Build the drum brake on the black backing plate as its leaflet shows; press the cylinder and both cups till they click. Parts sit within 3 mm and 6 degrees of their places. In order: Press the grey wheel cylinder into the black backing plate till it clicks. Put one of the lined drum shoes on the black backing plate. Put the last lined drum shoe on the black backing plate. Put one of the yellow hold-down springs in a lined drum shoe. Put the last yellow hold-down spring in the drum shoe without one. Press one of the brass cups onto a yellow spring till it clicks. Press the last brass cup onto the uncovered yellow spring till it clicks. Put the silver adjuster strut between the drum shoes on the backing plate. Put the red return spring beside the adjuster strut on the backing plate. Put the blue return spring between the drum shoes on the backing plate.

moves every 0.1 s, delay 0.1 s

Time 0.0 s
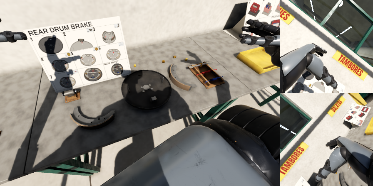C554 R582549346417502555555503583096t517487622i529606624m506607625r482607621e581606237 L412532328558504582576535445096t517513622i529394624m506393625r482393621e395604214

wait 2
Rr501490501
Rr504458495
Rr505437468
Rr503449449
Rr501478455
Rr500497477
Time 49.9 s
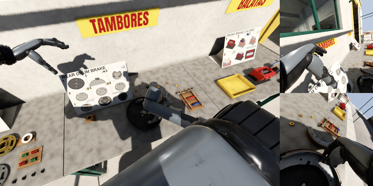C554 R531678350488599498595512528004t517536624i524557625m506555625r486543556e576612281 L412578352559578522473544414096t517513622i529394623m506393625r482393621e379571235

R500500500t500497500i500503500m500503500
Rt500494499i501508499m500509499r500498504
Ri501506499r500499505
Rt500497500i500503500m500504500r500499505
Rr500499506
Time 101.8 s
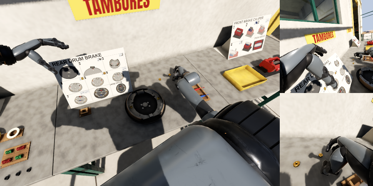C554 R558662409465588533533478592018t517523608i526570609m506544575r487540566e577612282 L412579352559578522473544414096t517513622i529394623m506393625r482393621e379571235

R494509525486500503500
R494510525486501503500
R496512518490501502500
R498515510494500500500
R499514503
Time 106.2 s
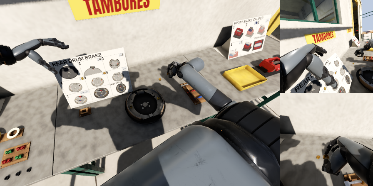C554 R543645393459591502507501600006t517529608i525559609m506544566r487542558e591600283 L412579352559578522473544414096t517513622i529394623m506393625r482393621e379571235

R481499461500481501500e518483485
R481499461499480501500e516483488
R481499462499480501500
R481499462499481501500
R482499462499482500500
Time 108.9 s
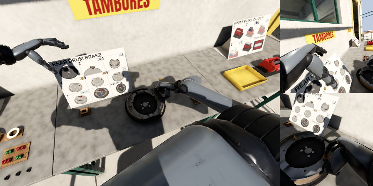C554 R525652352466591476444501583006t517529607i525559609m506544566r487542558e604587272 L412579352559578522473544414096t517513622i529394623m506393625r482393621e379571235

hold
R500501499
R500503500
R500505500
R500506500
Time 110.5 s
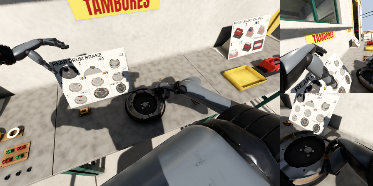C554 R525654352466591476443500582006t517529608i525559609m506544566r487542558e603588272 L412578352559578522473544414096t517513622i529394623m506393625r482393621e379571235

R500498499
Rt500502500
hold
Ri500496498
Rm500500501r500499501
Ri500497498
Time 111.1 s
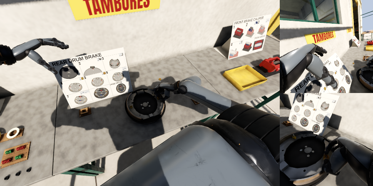C554 R525654352466591476444501583006t517529608i525559609m506544566r487542559e603588271 L412578352559578522473544414096t517513622i529394623m506393625r482393621e379571235

Rt500501500i500499500m500500501r500501500
Rt500499500i500501500m500500499r500501499
Rt500498500i500502500m500500499
Rt500498500i500502500
Rt500497500i500503500r500500501
Rt501496500i501507500m500500504r500499504
Rt501498500m500500506r500499505
Rm500500506r500499505
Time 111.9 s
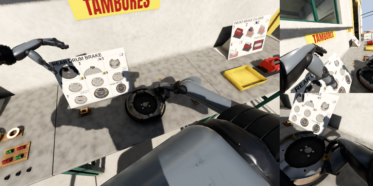C554 R525654352466591476444501583012t517525608i525564609m506544567r487542559e603588271 L412579352559578522473544414096t517513622i529394623m506393625r482393621e379571235

Rt500501500m500500505r500499504
Rr500499503
Rm500500502r500499502
hold
Rm500500501r500500501
hold
R500497500
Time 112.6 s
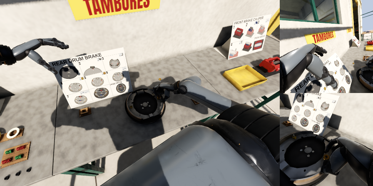C554 R525654352466591476444501583014t517525608i526568609m506544575r487540566e603588271 L412579352559578522473544414096t517513622i529394623m506393625r482393621e379571235

R500483500
R501468501
R503469509501505500500
R506479518503511501500
R508495524504516501500
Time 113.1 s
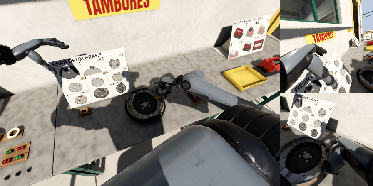C554 R526643355465591479449500586014t517525608i526568609m506544575r487540567e605585271 L412578352559578522473544414096t517513622i529394623m506393625r482393621e379571235

R509509526504517501500
R510516527505518501500
R510516527506518501500
R509516526505518501500
R509516526505518501500
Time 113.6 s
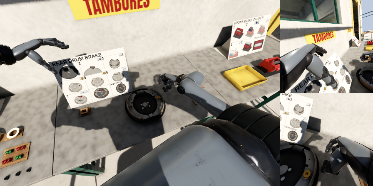C554 R531647370459591499478491597014t517525608i526568609m506544575r487540567e598596267 L412579352559578522473544414096t517513622i529394623m506393625r482393621e379571235

R509517526505518501500
R509517526505519501500
R508517526505518501500
R507516525505517501500
R507515523505516501500
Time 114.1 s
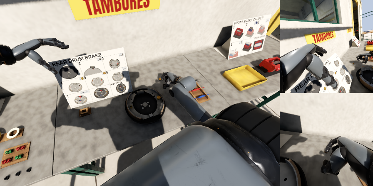C554 R535656385460589520511483598014t517525608i526568609m506544575r487540567e580613265 L412578352559578522473544414096t517513622i529394623m506393625r482393621e379571235

R506513520504514500500
R504511516503511500500
R503509512503509500500
R502505507
R501502503501502500500
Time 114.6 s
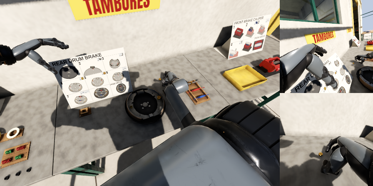C554 R538661394465587534531477592014t517525608i526568609m506544575r487540567e561621267 L412579352559578522473544414096t517513622i529394623m506393625r482393621e379571235

hold
hold
R500500500
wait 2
R497504511494501501500t500498500i500502500
R494507522488501502500
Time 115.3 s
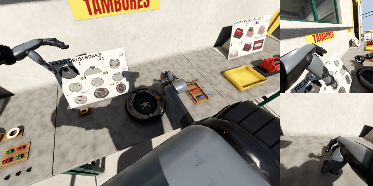C554 R538662395465588534532478592014t517525608i526568609m506544575r487540567e559621268 L412579352559578522473544414096t517513622i529394623m506393625r482393621e379571235

R492508527486500503500i500502500
R493510525487500503500
R495512518490501502500
R498515510494501501500
R499515504
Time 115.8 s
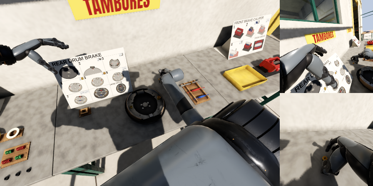C554 R535668406461591514534500594017t517523608i526570609m506544575r487540567e559618286 L412579352559578522473544414096t517513622i529394623m506393625r482393621e379571234

R500512501
R500507500
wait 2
Rt500503500i500497500
Rt500505500i500495500
Ri500495500
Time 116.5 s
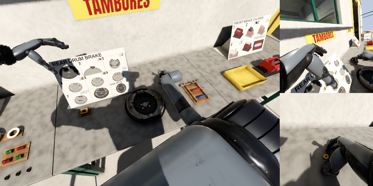C554 R535672407461591514534500594017t518523608i526569609m506544575r487540567e557618289 L412579352559578522473544414096t517513622i529394623m506393625r482393621e379571235

Ri500495500
Ri499495500
Rt499501500i499495500
Rt499502500i499495500
Rt499503500i499495500
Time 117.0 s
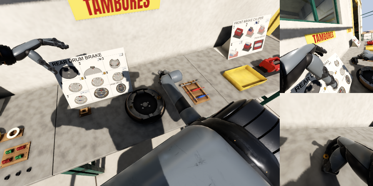C554 R535672407461591514534500594008t518528608i525561609m506544575r487540567e557618289 L412578352559578522473544414096t517513622i529394623m506393625r482393621e379571235

Rt500500499i500499499
Rt501502498i500497497m500500498r500500498
Rt501503498m500500497r500500497
R500501500i500497499m500500497
Rt500501500m500500497r500500497
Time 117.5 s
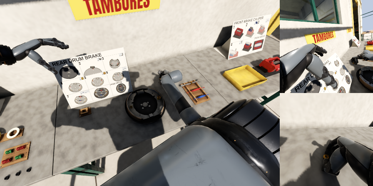C554 R535672407462591514534500594006t518529607i525560609m506544573r487540564e557618289 L412579352559578522473544414096t517513622i529394623m506393625r482393621e379571235

Ri500497499m500500497r500500497
Rm500500497
R500500500t500502500r500501499
R500492500i500496499r500501499
R499482499i500497499m500500499r500501499
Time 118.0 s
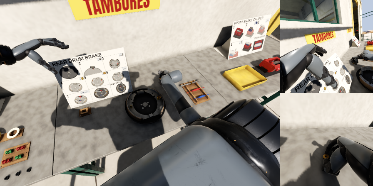C554 R535672407462591514534500594006t517529607i525560609m506544569r487541561e557618289 L412579352559578522473544414096t517513622i529394623m506393625r482393621e379571235

R496469495
R491459488t501502499
R486455482499499500500
R482457477499497500500m500500501r500500501
R477467470500494500500
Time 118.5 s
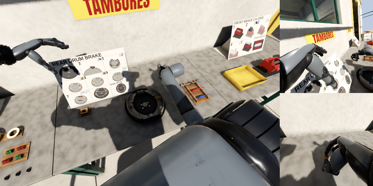C554 R530653401462591513534500594006t518529608i525559609m506544568r487542560e559619285 L412578352559578522473544414096t517513622i529394623m506393625r482393621e379571235

R472478464500492500500i500497498m500501500r500499500
R469488460499490500500t500504499i499495498m500500499r500500499
R467495457499488500500m500500498r500500498e507502475
R467499457499488501500m500500498r500501498e508500474
R468500457499488501500m500500498
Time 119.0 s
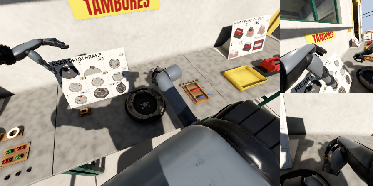C554 R515644380460592507518500598006t517529608i525559610m506544567r487541560e561621273 L412578352559578522473544414096t517513622i529394623m506393625r482393621e379571235

R468499457500487501500
R467499457500487500500
R467499457499488500500
R467499458499488501500
R468499458499488501500
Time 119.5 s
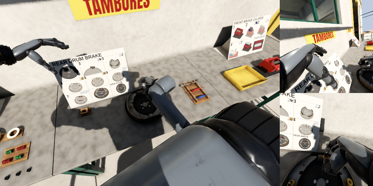C554 R498644357459591498496501600006t517529608i525559610m506544566r487542559e563620259 L412579352559578522473544414096t517513622i529394623m506393625r482393621e379571235

R469499460499489500500
R472500464499490500500
R477502469500491501500r500500499
R485510480500494501500t502504498
R493516491t502503499i500496498r500500501
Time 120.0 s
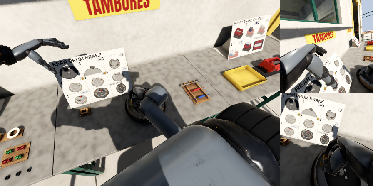C554 R483644338460591490478501597006t517529608i525559610m506544566r487542558e564619251 L412579352559578522473544414096t517513622i529394623m506393625r482393621e379571235

R498513497499499500500t501503499m500500501
R500506500m500500502r500499502
hold
hold
hold
hold
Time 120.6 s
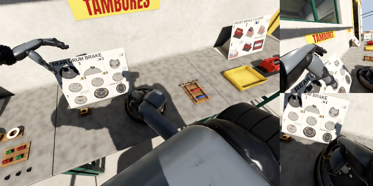C554 R482649336460591489476502597006t517529608i525559610m506544568r487541560e564619249 L412579352559578522473544414096t517513622i529394623m506393625r482393621e379571235

hold
R501501500
R501502500
R501504499
R500505499501500500500
R500505500
R500506500
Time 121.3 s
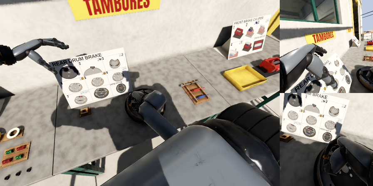C554 R482650336460591489476501597006t517529608i525559610m506544568r487541560e564619249 L412579352559578522473544414096t517513622i529394623m506393625r482393621e379571235

R500505500
R500499500
R500497499
hold
hold
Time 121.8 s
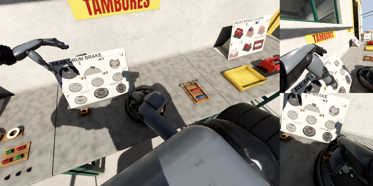C554 R482651336460591489476501597006t517529608i525559610m506544568r487541560e564619248 L412579352559578522473544414096t517513622i529394623m506393625r482393621e379571235

hold
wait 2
R500502499
R500505499
R501507499
R501508499499500500500
